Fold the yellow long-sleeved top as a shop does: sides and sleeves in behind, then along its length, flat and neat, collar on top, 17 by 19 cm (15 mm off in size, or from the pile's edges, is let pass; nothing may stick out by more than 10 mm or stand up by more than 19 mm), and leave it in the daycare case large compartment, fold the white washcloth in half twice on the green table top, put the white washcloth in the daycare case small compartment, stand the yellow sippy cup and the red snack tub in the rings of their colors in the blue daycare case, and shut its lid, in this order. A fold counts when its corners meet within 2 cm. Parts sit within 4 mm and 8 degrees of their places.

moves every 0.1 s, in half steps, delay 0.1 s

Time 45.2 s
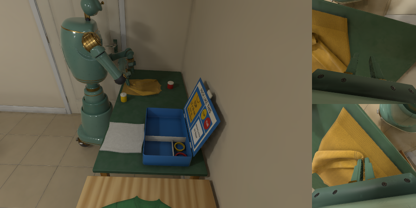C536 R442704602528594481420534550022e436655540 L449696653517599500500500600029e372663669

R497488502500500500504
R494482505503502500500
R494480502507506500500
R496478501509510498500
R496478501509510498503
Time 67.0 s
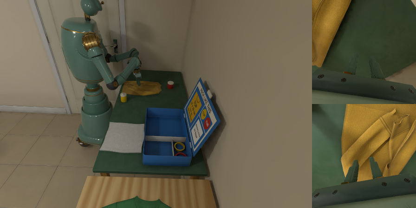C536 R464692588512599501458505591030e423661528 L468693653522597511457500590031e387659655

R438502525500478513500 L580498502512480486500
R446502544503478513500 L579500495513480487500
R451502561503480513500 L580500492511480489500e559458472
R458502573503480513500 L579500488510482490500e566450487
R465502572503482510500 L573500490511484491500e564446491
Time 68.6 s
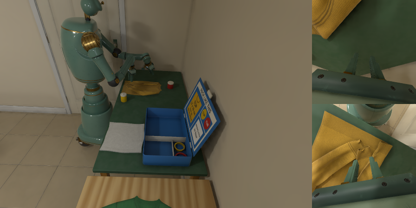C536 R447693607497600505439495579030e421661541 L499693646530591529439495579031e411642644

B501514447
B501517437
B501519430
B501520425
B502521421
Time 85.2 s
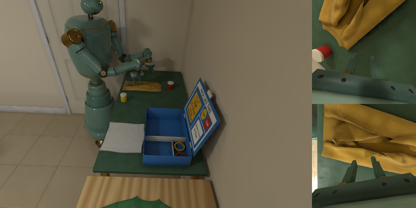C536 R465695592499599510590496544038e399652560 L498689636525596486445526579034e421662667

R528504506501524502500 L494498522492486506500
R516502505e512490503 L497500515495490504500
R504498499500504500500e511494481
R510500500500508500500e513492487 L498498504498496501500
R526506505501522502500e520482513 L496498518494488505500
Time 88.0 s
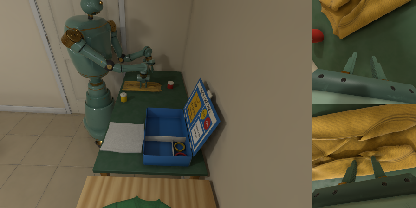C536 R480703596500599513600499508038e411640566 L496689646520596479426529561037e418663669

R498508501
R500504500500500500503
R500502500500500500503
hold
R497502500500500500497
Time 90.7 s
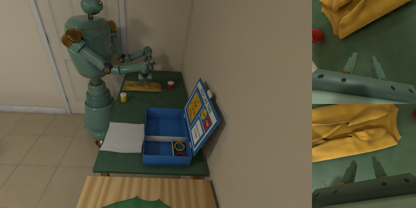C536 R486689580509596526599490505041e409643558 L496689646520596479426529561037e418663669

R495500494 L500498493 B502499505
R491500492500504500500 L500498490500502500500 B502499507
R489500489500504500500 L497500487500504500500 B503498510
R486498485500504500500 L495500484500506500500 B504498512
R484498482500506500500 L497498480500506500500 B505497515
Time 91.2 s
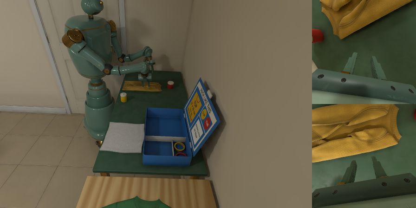C536 R486689580509596526599489504041e409645557 L496689646521596479426529560037e418663668

R481500479500506500500 L500498477500506500500 B505497516
R480500477500506500500 L497498477500508500500 B506497518
R479500476500508500500 L495500474500508500500 B507497520
R479500476500510500500 L497500470500508500500 B507496522
R476500473500510500500 L498500468500510500500 B507496523
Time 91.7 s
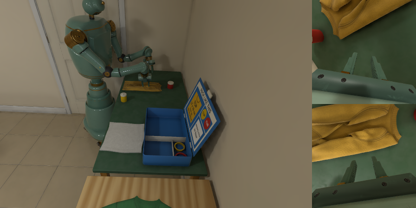C536 R486689580510596526599489504041e410650554 L496689646520596480426529560037e418663667

R472498471500508500500 L496498468500510500500 B508496523
R474498472498508501500 L494498469500510500500 B508495524
R474502472500510503500 L497500470500510500500 B508495525
R472500471500510500500e475518474 L496498465500510500500 B508496525
R474500472500510500500 L497498467500510500500 B508496524
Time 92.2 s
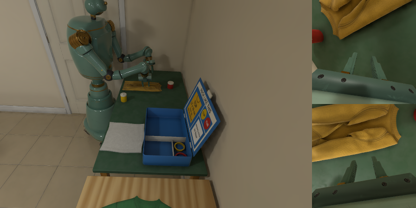C536 R486690579509596526599489504041e412656550 L496689646520596480426528561037e417663665

R475500474500510500500 L497498470499510498500 B508496524
R476498473500508500500 L497498470497508500500e502498496 B508496523
R476500473498508501500 L495500471498508501500 B508496522
R479500476498508501500 L496500472500508500500 B507496521
R479500476500508500500 L496500472500508500500 B506496520
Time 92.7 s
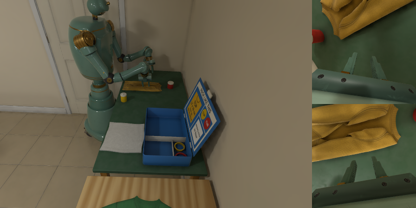C536 R486690579509596525599489504041e414659546 L496689646520596479426529560037e417662665

R480498480500506500500 L496498475500508500500 B506497518
R481498482501506502500 L497498480500506500500 B506497516
R486500485501506502500 L498500484500506500500 B505498514
R489500486500504500500 L498500484 B504498512
R490498490 L497498487500504500500 B503498509
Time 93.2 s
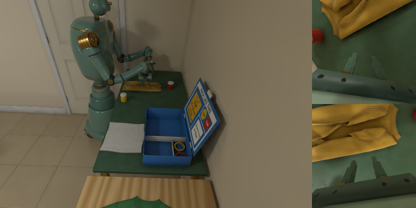C536 R486690580509596526599490504041e416661544 L496689646520596479426528561037e417662664

R492498493500502500500 L498498491 B502499506
R494500495 B501499504
hold
hold
hold
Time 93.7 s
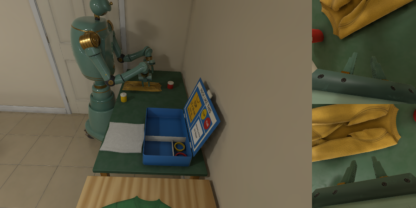C536 R486689580509596526599489505041e416662543 L496689646520596479425528560037e417662663

hold
hold
B505502500
B511504501
B517506502
B520507502
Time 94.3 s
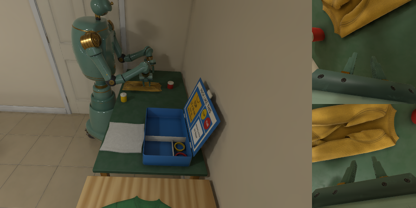C536 R490689581509596526599489505041e420662544 L500689648520596480425529560037e421662665

B519507502
B515506501
hold
hold
hold
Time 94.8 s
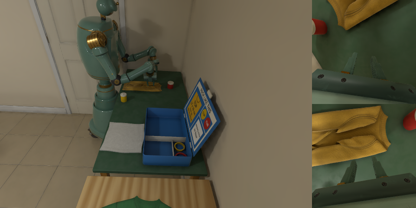C536 R496690584509596526599489505041e427661547 L506689650520596480425528560037e427662667

hold
hold
hold
hold
R503500500 L502500493500496503500
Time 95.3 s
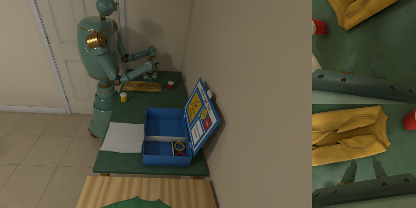C536 R496689584509596526599489505041e427661547 L506689650520596480425529560037e427662667

R510500503500502503500e511496514 L508500484499490508500
R516502505496504505500e519492521 L515502473498482514500
R520504507495504506500e524490525 L517506469498478517503
R525504509496504505500e526486533 L518508464498476517500
R527506509498504507500e525486539 L518508464498476517500
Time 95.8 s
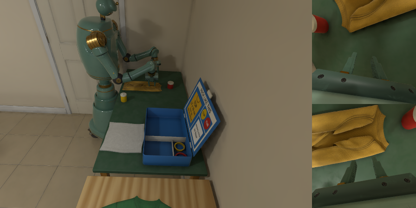C536 R501690585505597524600494503041e431659552 L509690644512597480414520547040e434658662

R527508509498504507500 L518508464499474518500
R529512511498504507500 L516510465497474520500
R531510511496504505500 L518512464498474517500
R533510513496502505500 L516512462498474517503
R533514513498502507500 L516514462499474516500
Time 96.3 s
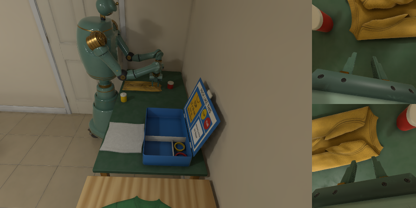C536 R509693588500598521600500500041e440654559 L514693634500598479403505525043e442651652

R535518513500500507500 L516516465500474513500
R534518514499498506500 L516518468501476512500
R532516516501498504500 L512516470502478509500
R524512512500500503500 L509512475502482506500
R516508508 L505510484501488504500
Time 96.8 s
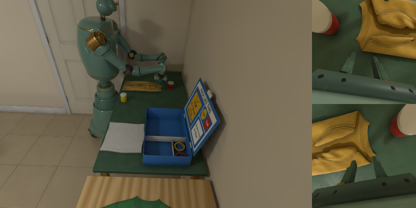C536 R517698592493598521600506501041e450645565 L518698626494598479400495505043e449644645

R508504504500500500500 L502504493500494503500
hold
hold
hold
hold
hold
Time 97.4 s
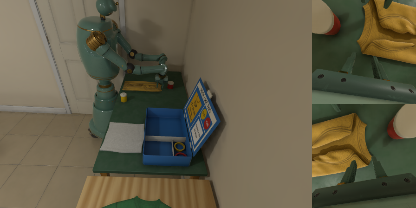C536 R518699592493598521600507501041e451643566 L518699625493598479400493502043e450643645

R500504497500500500503 L499504496500500500497
R502508496500500500504 L500508490500500500495
R502514493 L500514487
R502518493 L501518489
R501522494 L500520493
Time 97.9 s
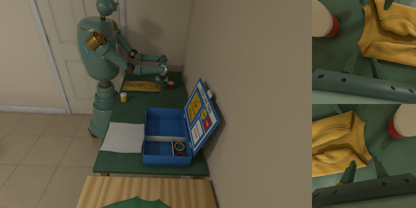C536 R519702591493598521600507501045e451643566 L518702623493598479400493502038e450641644

R500520497 L498520494
R499514498 L498516497
R499510498 L499510498
L500504500
hold
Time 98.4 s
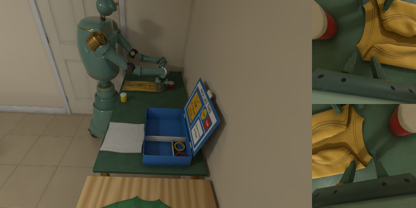C536 R519705590493598521600507501045e452642566 L518705622493598479400493502038e451641644

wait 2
R500500500 L500500500
R500504500 L500504500
R498504501 L499506498
R498506501 L499506498
R498506501 L499504498
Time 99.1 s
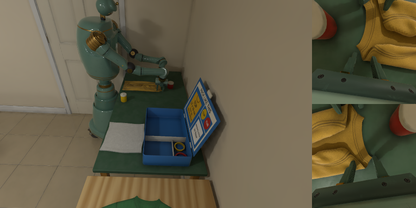C536 R519706591493598521600507501045e452642566 L518706622493598479400493502038e451640644

R498506501 L499504498
L499506498
L499506498
R497504500500500500492 L498506501500500500495
R496504501 L497506500
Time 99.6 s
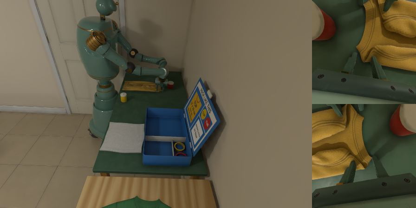C536 R519706591494598521600506501044e452642566 L518707621493598479400493502035e451640644

R493504500500500500496 L496504501500500500495
R493504500 L493504500
R493504500500500500493 L493506500502500499494
R492506499 L493504500
R492506499500500500495 L494504499500500500495
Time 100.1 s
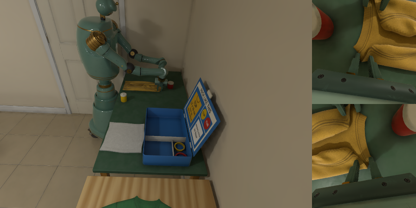C536 R518706591494598521600506501026e450644566 L517707622493598479400494502022e450642643

R492506499 L494506499
R492506499500500500494 L494506499500500500495
R492506499 L493504500
R492506499498500501494 L493506500500500500496
R492506499 L493506500
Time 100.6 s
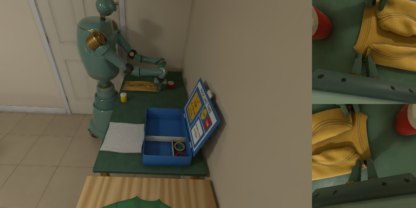C536 R516706591494598521600506501011e448646566 L516707622493598479400493502009e448643643

R492506499500500500496 L493504500500500500497
R492506499 L492504499
R490506497 L492506499
R490506497 L493506500
L493504500
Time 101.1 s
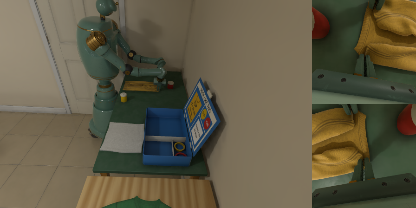C536 R515706591494598521600506501006e446647566 L515707621494598479400494502004e447644642

R494506499500500503490 L494506499
hold
hold
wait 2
R500500500 L500500500
hold
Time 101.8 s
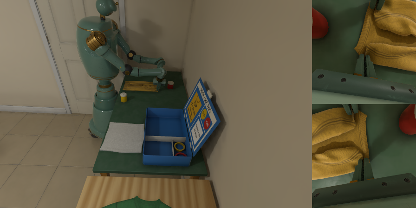C536 R514706591493598521600507501004e447647566 L514707621493598479400494502004e446644642

hold
hold
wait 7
Le500504510
Le502508519
hold
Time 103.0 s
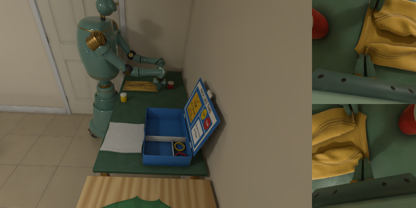C536 R514706591493597521600507501004e447647566 L514707621493598479400493502004e447645644

hold
hold
R499494498500500497500 L498494501
R498486497 L498486501500500497500e492508506
R496478495500500497500 L497474502e489512509
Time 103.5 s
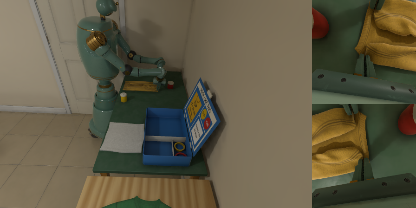C536 R514705591494598521600506501003e446648566 L514706622494598479400494502004e446646645

R495472496499502496500 L497468502499498496500e487514513
R493468498499502496500 L494466502499498496500e488516517
R493466498499502496500 L491466502501500494500e487516515
R492466499498500494500 L490466500501500494500e486516511
R492466499500500493500 L490466500499498496500
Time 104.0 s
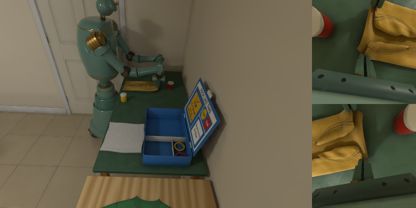C536 R512697590499598521600501500003e442651565 L513697622499598479400499501004e442650648

R487466500501502494500 L488466501498498494500
R486468501501502494500 L486466501500500493500
R486470501500502493500 L484468499501500494500
R484470499500500493500 L484472499501498494500
R484470499500502493500 L484472499500498493500
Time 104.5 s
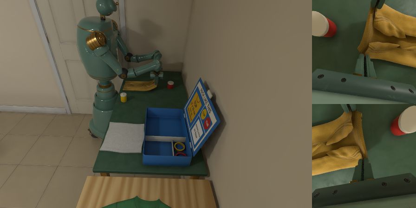C536 R509688590506598521600494498003e438655562 L509689622505598479400505499004e438654650

R482472499500502493500 L480474500500498490500
R478474501500502490500 L477472500500498490500
R477476500500502490500 L477476500500498490500
R478478501498502491500 L479478499501498492500
R480482500500502493500e483510485 L480482500500498493500
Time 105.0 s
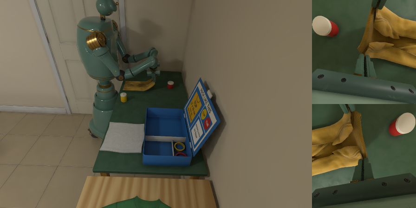C536 R504682590514597521599486496003e432658560 L504682622514597479401514497004e432658651

R483486501500500493500 L483486501501498494500
R487492500 L488490501499500496500
R494494499 L493496500
L498498501500500500500
hold
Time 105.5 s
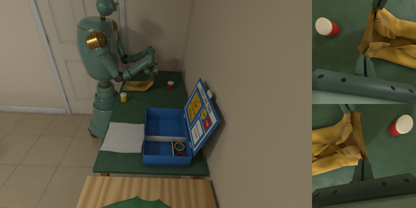C536 R501680590517596520598483496003e430660558 L501680622517596479402517497004e429659652

hold
hold
R493496500500502497500 L494496499
R488492501499502496500 L487490500500500497500
R480486500501502494500 L480484500501498494500e485510514
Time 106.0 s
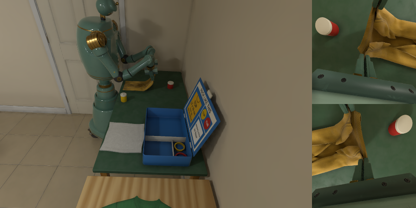C536 R500679590519596520598482496003e429660558 L500680622518596479402518497004e428659653

R477482500500502493500 L476482501500498493500
R474482499500502493500 L474484499500498493500
R473486501500500493500 L474484499501498492500
R472486499500500493500 L473486501501498492500
R472488499498502491500 L471486502500498493500e477510520
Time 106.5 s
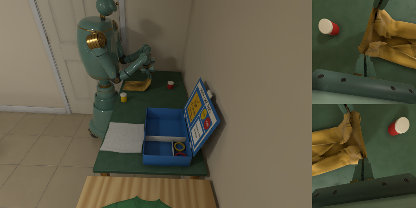C536 R494675590525595520597475494003e423663556 L494675622525595480403525495004e423662655

R471488502498502491500 L470488500500498493500e477510523
R471490502500502490500 L470490500501498492500e474510515
R473492501501502492500 L472492499500500493500
R476494498500502493500 L476492501500500493500
R482496499 L483494501501500494500
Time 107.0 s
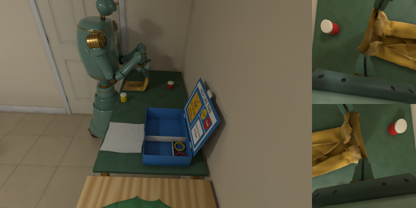C536 R486672590534592519594467492003e415665556 L486673622533592480406532494004e416665658

R486498501500500497500 L487498500499498496500
R493498500500500497500 L493500500
L496500501500500500500
hold
hold
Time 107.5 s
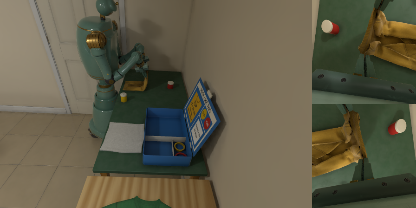C536 R485672590535592520594466492003e412666556 L485673622534592480406533493004e413665658

hold
L500498500
L503498500
R503500500 L503500500 B498500500
hold
R500498500
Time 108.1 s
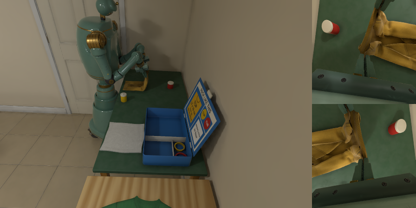C536 R485672590535592520594466492003e412665556 L485673622534592480406533493004e413665658

L500498500
hold
hold
hold
Le506500511
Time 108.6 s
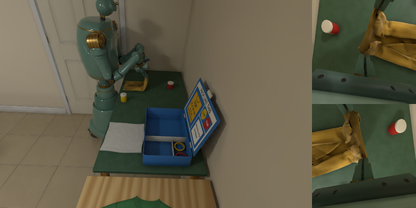C536 R485672590535592520594466492003e412665556 L485673622534592480406533493004e413665658

Le514500527
Le522500539
hold
hold
hold
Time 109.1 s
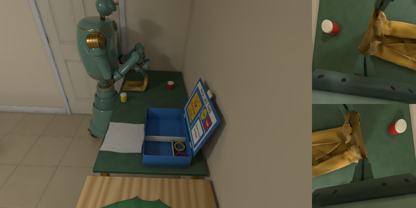C536 R485672590535592520594466492003e412666556 L485673622534592480406533493004e416665663

B498500500
B489500500
B474500500
B460500500
B452500500
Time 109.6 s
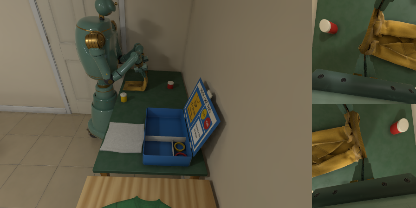C536 R475672590534592520594466493003e403666556 L476673622534592480406533493004e407665663

B454500500
B463500500
B480500500
hold
hold
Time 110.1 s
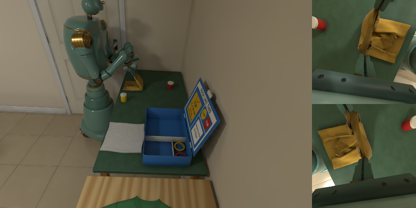C536 R459672591535592520594466492003e388666556 L460672622534592480406534493004e391665663

hold
hold
hold
hold
R497504500499500498500 L497504500500500497500
